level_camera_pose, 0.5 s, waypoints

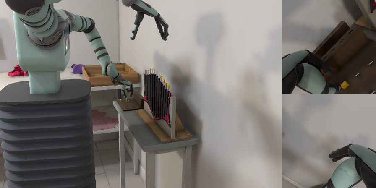R 24 98 929, 0 100 0, 99 0 14, 81, tips 13 -10 103, 18 89 104, 3 90 105. L -79 535 1708, 9 100 3, -94 9 -34, 11, tips 13 -23 105, 13 -55 105, 5 -37 62. Base. Camera 581, 0 29 96, 100 0 0
R506524482500600500599500514081t500500500i500500500m500500500 L480634677509600503406509466011t500500500i500500500m500500500 B500500500

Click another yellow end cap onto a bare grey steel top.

L480642677508600503406509467011
